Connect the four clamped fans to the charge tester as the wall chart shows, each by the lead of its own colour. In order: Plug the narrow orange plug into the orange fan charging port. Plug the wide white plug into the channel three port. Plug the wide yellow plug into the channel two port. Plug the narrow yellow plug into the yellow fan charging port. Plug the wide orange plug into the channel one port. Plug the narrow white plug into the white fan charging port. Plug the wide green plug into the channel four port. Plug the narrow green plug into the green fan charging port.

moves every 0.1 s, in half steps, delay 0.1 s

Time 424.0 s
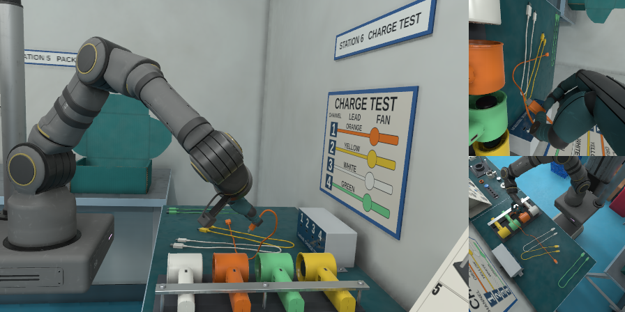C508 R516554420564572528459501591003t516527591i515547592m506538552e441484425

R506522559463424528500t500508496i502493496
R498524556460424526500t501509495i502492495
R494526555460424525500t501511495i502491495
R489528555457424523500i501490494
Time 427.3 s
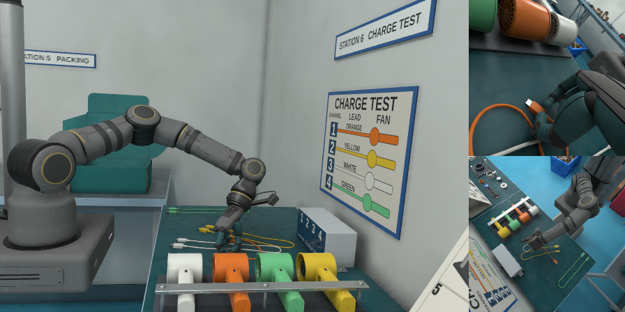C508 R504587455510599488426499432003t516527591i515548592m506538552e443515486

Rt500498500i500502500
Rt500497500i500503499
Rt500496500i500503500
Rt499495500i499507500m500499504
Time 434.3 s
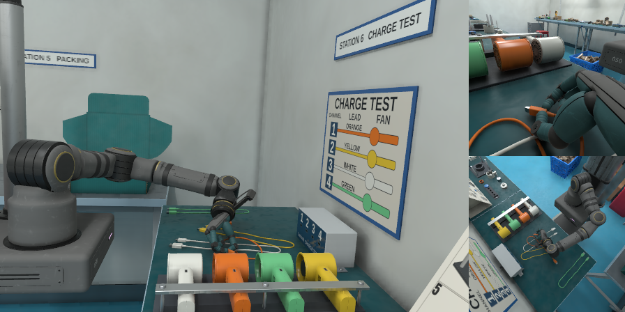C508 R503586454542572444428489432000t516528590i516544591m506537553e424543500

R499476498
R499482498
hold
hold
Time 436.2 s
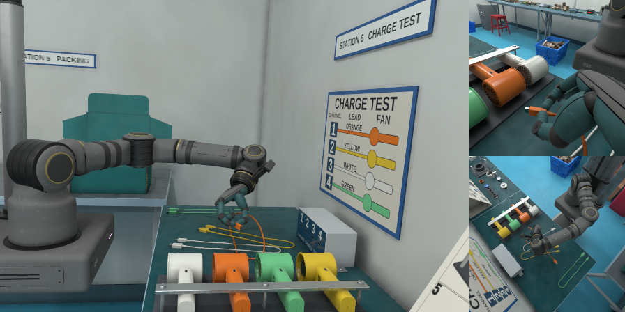C508 R507567448523578441406502465000t515529591i516544592m506537553e442531491

R525466449541572473500
R523468450545570470500e551426410
R521472450548568467500e531412413
R518474454550566466500e517410416
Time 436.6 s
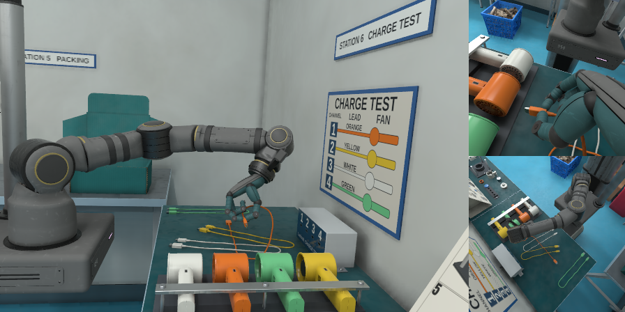C508 R511561439512589455403520513000t515529591i516544592m506537553e456518473

R516476454549566464500e503414425
R512478456548564462500e494420434
R510482456548562460500e485428446
R507486459548562460500
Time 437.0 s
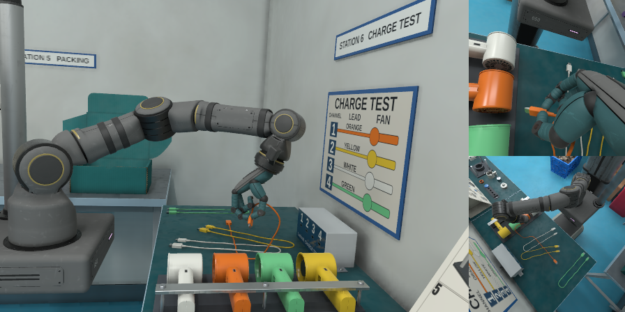C508 R514558433518595475420529553000t515529591i516544592m506537553e456505462

R505490460547562458500
R503492461547562458500
R500494462545562459500
R498496463543562460500
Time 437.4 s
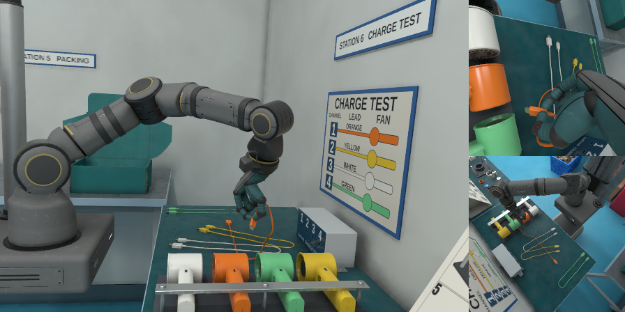C508 R516557427534594492451525584000t515529591i516544592m506537553e452496456

R496498465541566460500
R495502466539568461500
R491502469537570462500e461460492
R490504470534572463500
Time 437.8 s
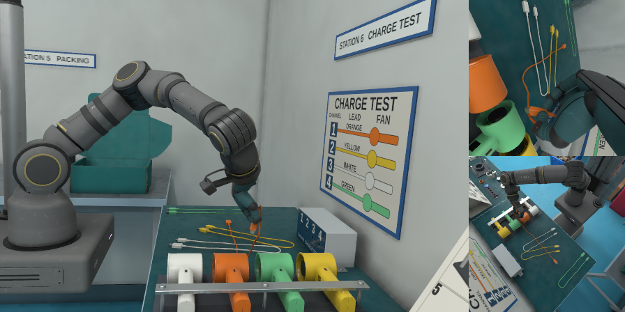C508 R516556422553585497489510599000t515529591i516544592m506537553e447488453

R488504472531574466500
R487504475526576470500
R485504476522580473500e441462512
R484504478517582477500e434464519
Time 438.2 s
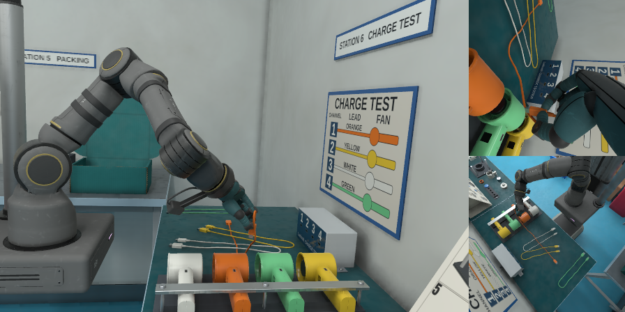C508 R515556418564576489526493596000t515529591i516544592m506537553e441484453

R482504479513584483500e431468526
R481504481509584489500e428476536
R479504482504584494500e434490555
R480506484499584498500
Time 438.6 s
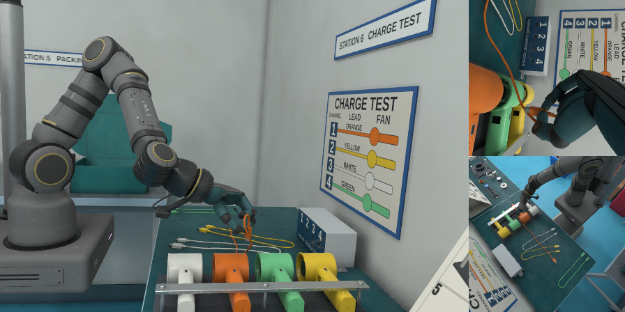C508 R512557413560570462569479570000t515529591i516544592m506537553e427478459

R480504486494584502500
R482502485491580505500
R488508485490568508500
R492520484490554508500
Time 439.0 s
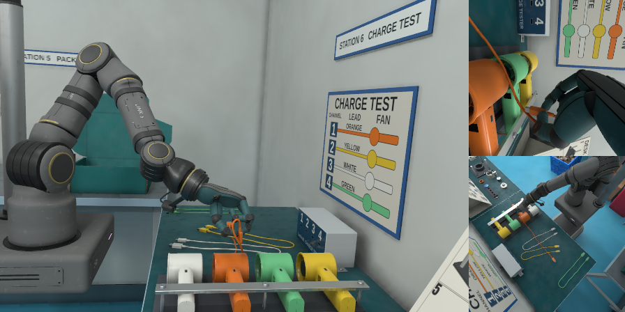C508 R508558409535570438593482533000t515529591i516544592m506537553e422484474

R497534486491534505500
R500540487494518502500
R501536491
R502526495
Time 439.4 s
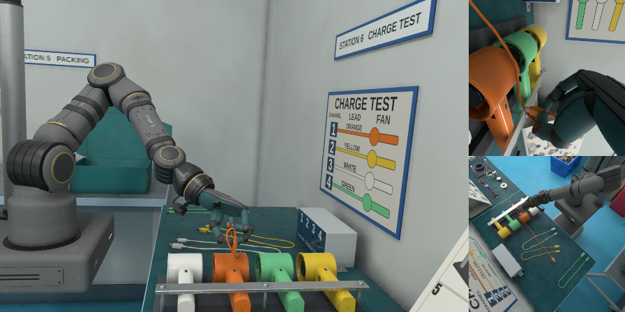C508 R506562407521568430598486515000t515529591i516544592m506537553e425491482

hold
R502506499
hold
hold
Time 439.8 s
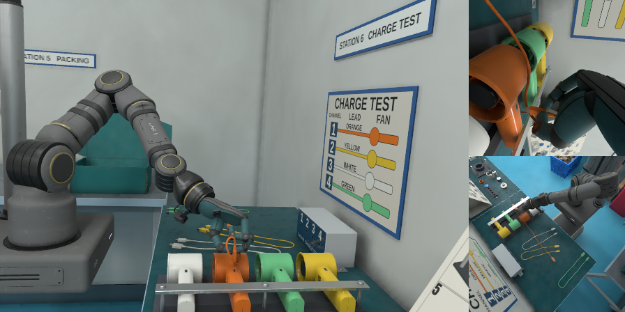C508 R507565406520568429598485514000t515529591i516544592m506537553e427494483

hold
R502504499498500501500
R502508499496500499500
R502512499494500500500
R503512501494500500500
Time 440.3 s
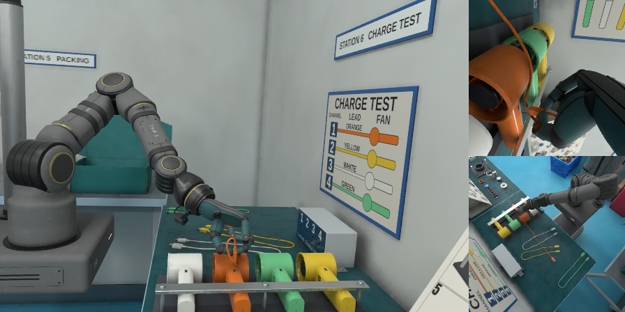C508 R507566406520567428598486515000t515529591i516544592m506537553e428495484

R502512499496500499500
R500510500
R500510500
R500510500
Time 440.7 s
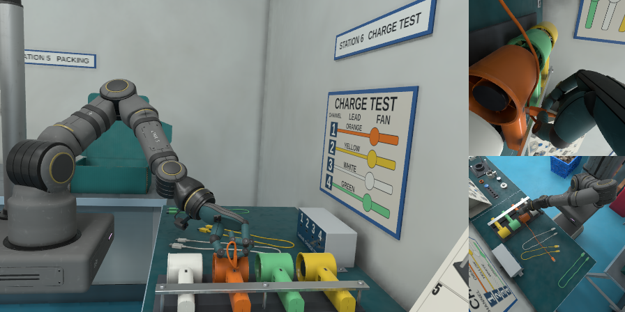C508 R507568407521565427598486515000t515529591i516544592m506537553e429499487

hold
R501508497
hold
R501506497
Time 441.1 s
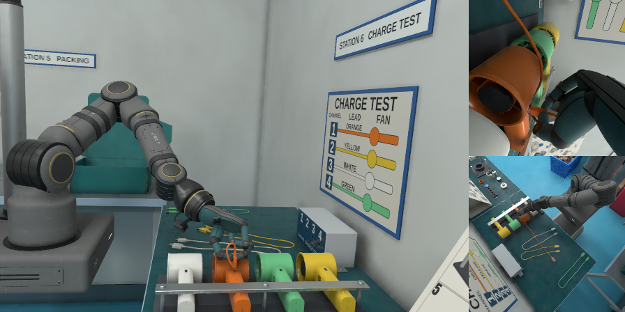C508 R507569407521565427598486515000t514529590i516544592m506537553e429500487

hold
hold
hold
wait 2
Rt504511495i502490493
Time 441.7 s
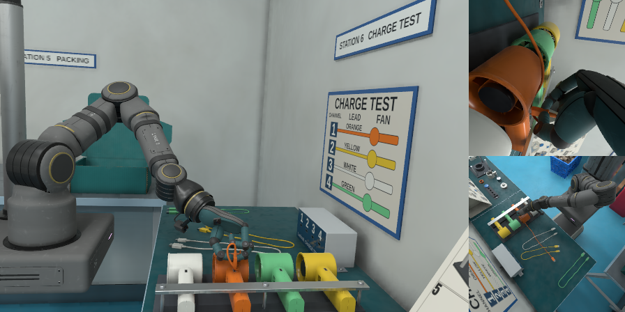C508 R507569407521565427598486515000t513530590i516544592m506537553e430501487

hold
Ri502489493
R501504497500504500500t505517491i504484488
R501504497500512500500t505521487i505481484
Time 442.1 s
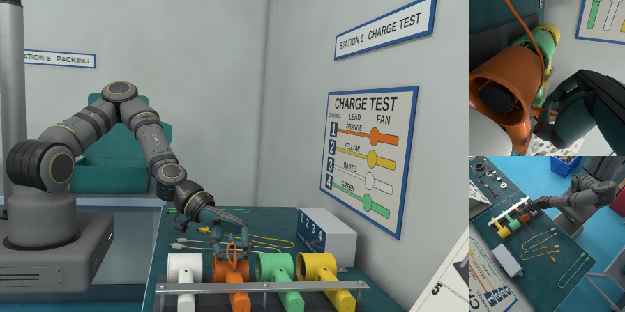C508 R507569407520565427598485514000t513530590i516544592m506537553e430501487

R499506498500516500500i505480483
R497508499500516500500
R497508499500504500500
R499508498501492502500
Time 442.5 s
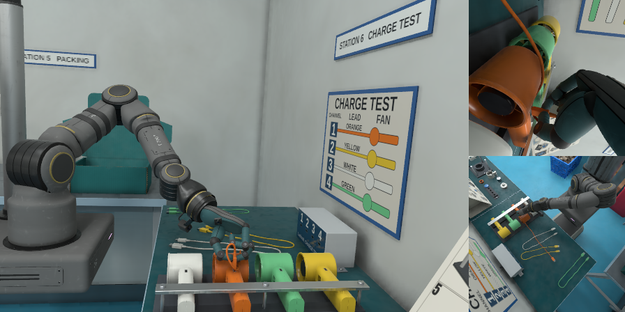C508 R507569407515565426599485507000t513530590i516544592m506537553e429502489

R501510497499480503500
R504510499499478503500
hold
R504510499500496500500
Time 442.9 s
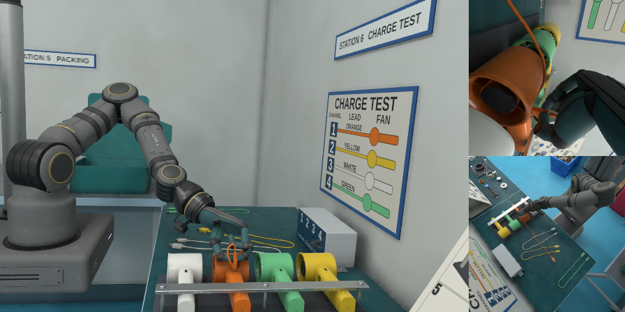C508 R507570407522565427598486516000t513530590i516544592m506537553e430501488

R502510499500508500500
R501512497500520500500
R499510498500522500500
R497510497501518502500
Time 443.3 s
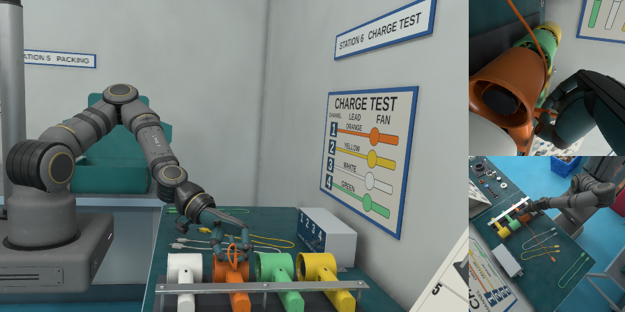C508 R507570407517565426598485510000t512530590i516544592m506537553e430503489

R497510497501504502500
R499510496500490500500
R501510496500480500500
R502508495500478500500
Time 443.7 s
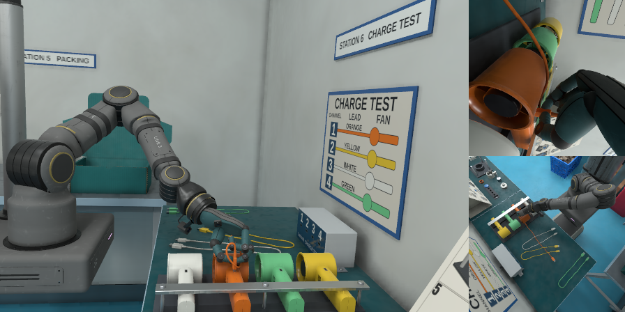C508 R507571407517565426598485510000t512530590i516544592m506537553e429503489

R502508495501488502500
R501506496501502502500
R501506497501510502500t507521487i505480482
hold
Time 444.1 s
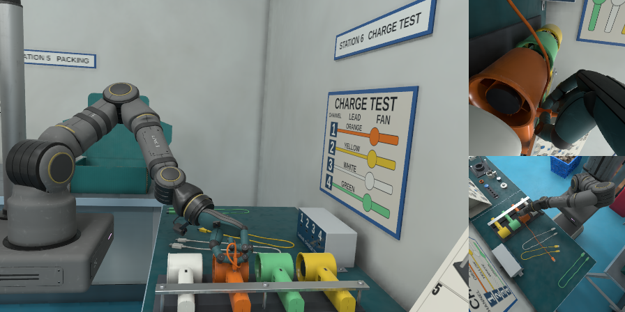C508 R507571407521565427598486515000t512530590i516544592m506537553e430501487

hold
hold
hold
R501508496500506500500
R501508496500512500500
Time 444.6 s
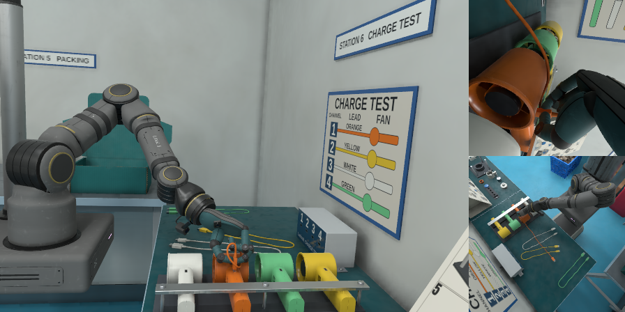C508 R507571407519565427598486513000t512530590i516544592m506537553e430502488

R499510496500512500500
hold
R499510496498498501500
R499510496499486503500t508521487
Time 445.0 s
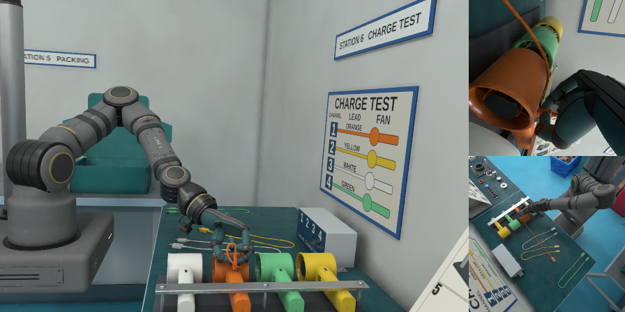C508 R507571407515565426599485507000t512530590i516544592m506537553e430503489

R501510496499480503500
R502508495501478502500e515494488
R503508497500488500500e511502494
R503508497500500500500e505508502
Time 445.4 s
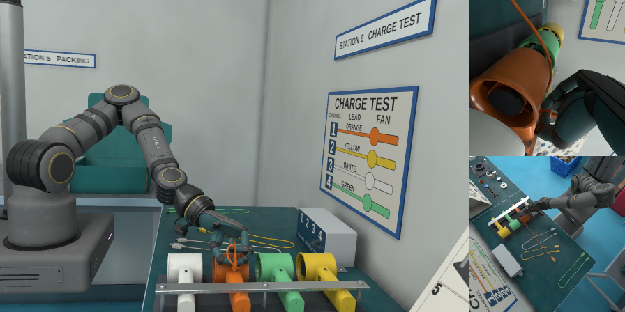C508 R507571407521565427598486516000t512530590i516544592m506537553e431502488

R501508497500514500500e498516511
R501508497500522500500e494522519
R499508498500520500500e495522517
Re498518511
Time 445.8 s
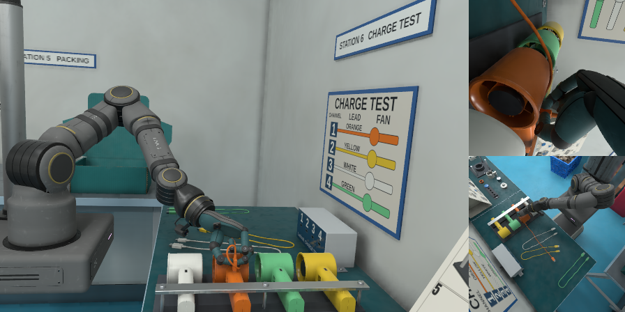C508 R507572407519565426598485512000t512530590i516544592m506537553e430503489

R499508498501500502500
R499508498501490502500
hold
R499508498500492500500
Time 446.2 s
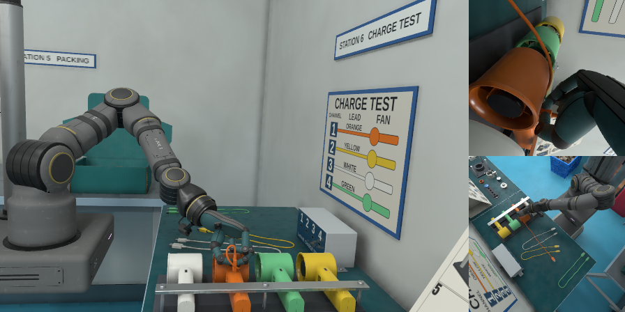C508 R507572407517565426599485509000t512530590i516544592m506537553e430504489

Rt509521487
hold
hold
hold
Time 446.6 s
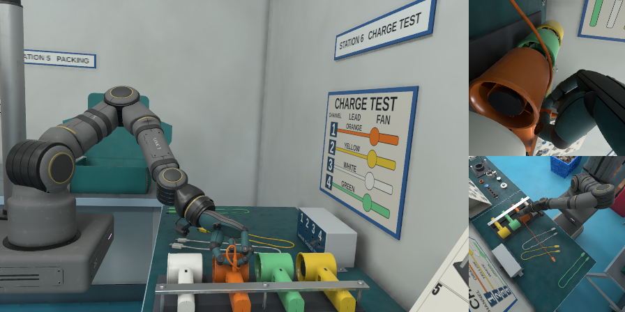C508 R507572407519565426598485512000t513530590i516544592m506537553e430503489

R502500499500500500500
hold
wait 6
Rt506516492i503485488
R501504497t502505498i501495497
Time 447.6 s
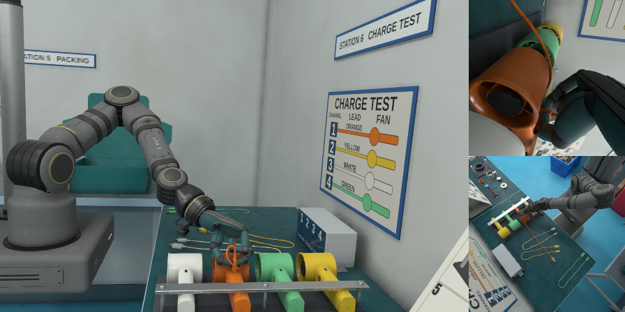C508 R507571407519565426598485513000t513530591i516544592m506537553e430503489

R501508497499500503500t500499500i500501500
Rt500498500
Rt500497500i499502500
Rt500497500i499503500
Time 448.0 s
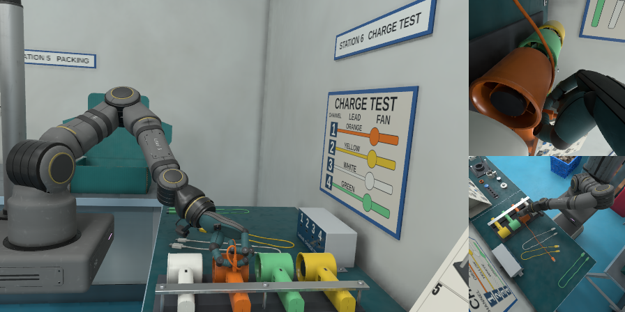C508 R507572407519565426598486513001t513528591i516545592m506537553e431504489

Rt500494500i499509500m500500502
Rt501491501i499513499m500500505
Rt501494501i499510500
Rt501498500i499505500m500500505
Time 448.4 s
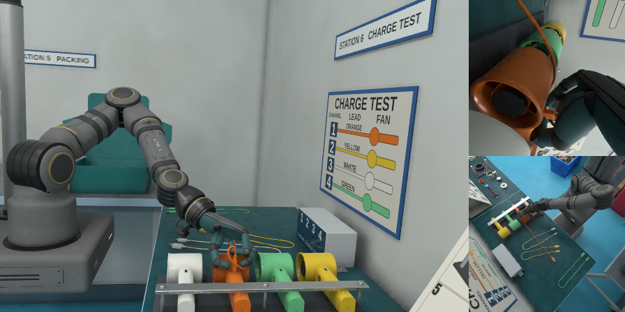C508 R507572407519565426598486513014t513520591i515557592m506537557e431504489

Rm500500505
R500498500
R499496503
R498492507
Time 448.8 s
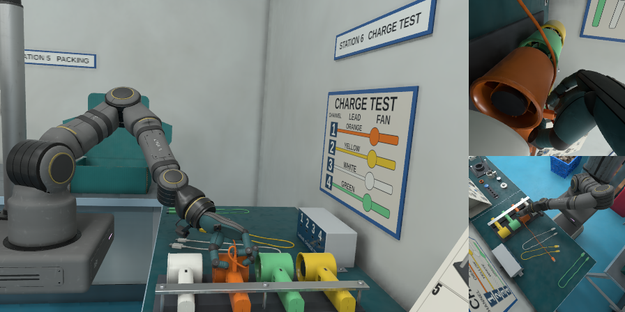C508 R507572407519565426598486513014t514521591i514557592m506537561e431504489

R496486514
R494476525
R492462537
R490444550
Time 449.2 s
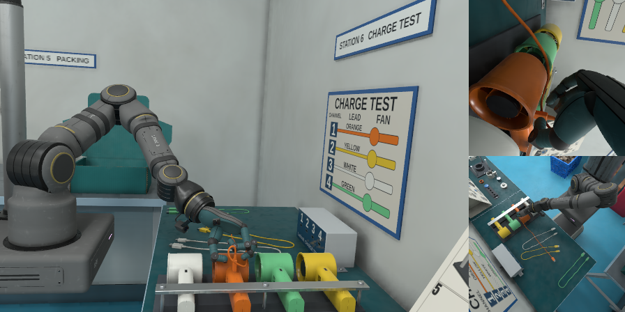C508 R506569410519565426598486513014t514521591i514558592m506537562e425501490

R489430561501500502500
R495428572501500508500
R505438583498498520500
R521466603499494539500
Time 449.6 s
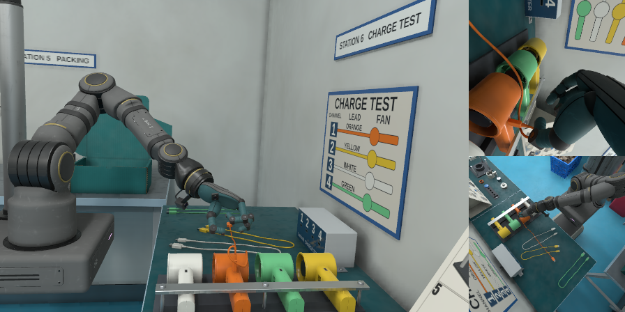C508 R505558421517565426599490513014t514521591i514558592m506537562e412494488

R531496620502492554500
R534520628512488566500
R527532626524486570500
R512532612538484567500
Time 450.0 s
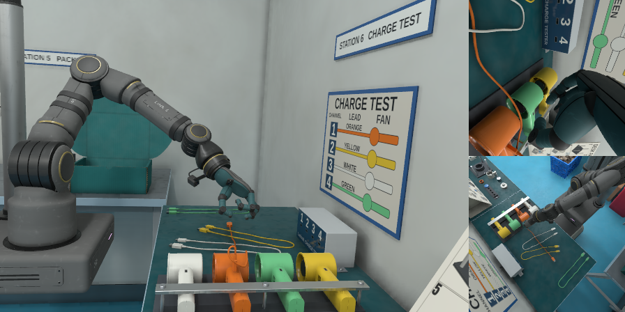C508 R508559439501569428597517518014t514521591i514558592m506537562e413486481

R496530597551482563500
R480526577562478557500
R467524558571474552500
R455522541573470547500
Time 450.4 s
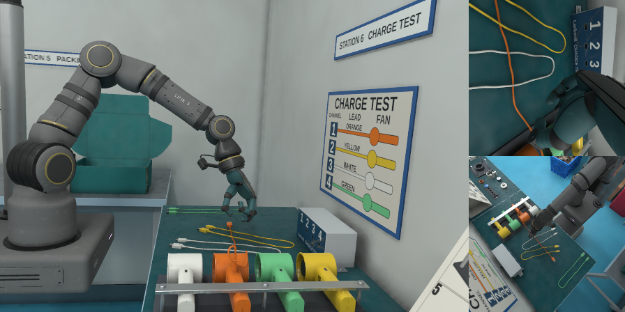C508 R505566456478584451581544539014t514521591i514558592m506537562e426479462

R449520530576466541500
R441516520574462538500
R439514515574458536500e536506456
R436512510571454533500
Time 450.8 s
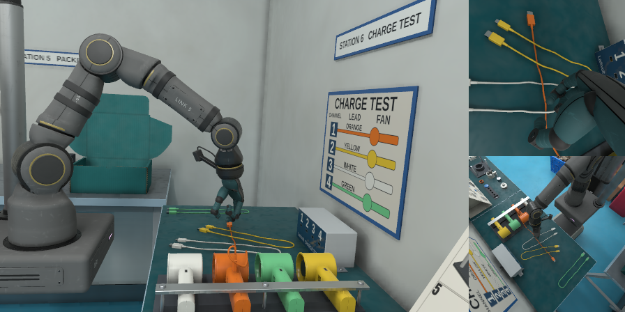C508 R497568461466591476562541567014t514521591i514558592m506537562e430477453

R434514506568450531500
R430514501566446530500
R430516499561444530500
R436526499552448527500
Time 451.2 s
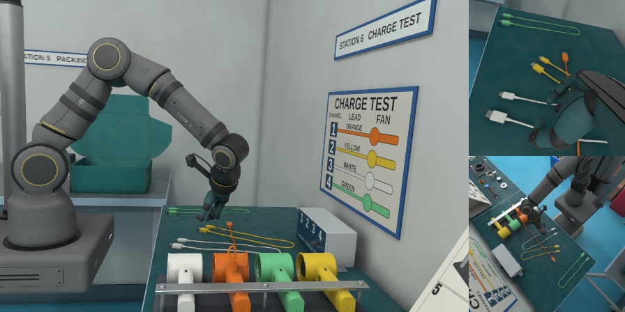C508 R486570463453588497533520592014t514521591i514558592m506537562e437480448

R447542499541458522500
R463558498526472514500
R478566499516484509500
R489556500
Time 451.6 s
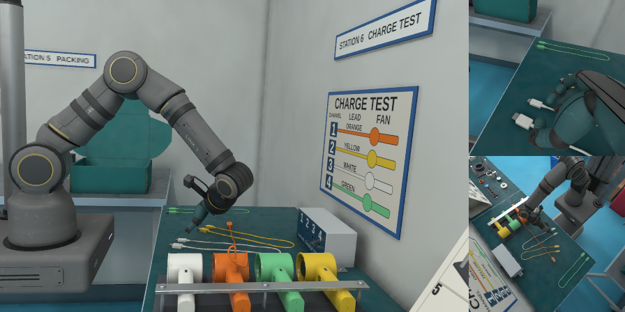C508 R478577463444582504510502600014t514521591i514558592m506537562e446486446

R496540499
R499522498500500500500
hold
hold
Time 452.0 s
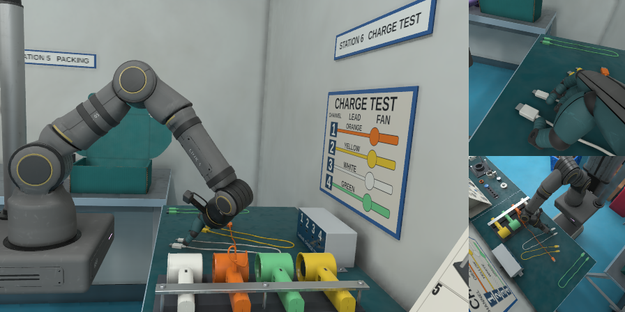C508 R477583463442582504508500600014t514521591i514558592m506537562e451491446

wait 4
R500498500
R501498502
hold
hold
hold
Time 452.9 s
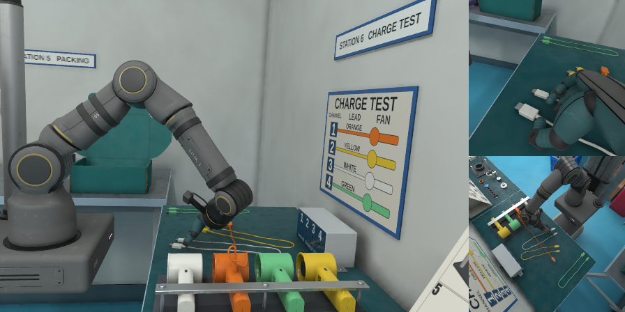C508 R477583463442582504508500600014t514521591i514558592m506537562e451491446

R499500498
R493502498500504500500
R485506499500508500500
R479512501500512500500
R477516500499512498500
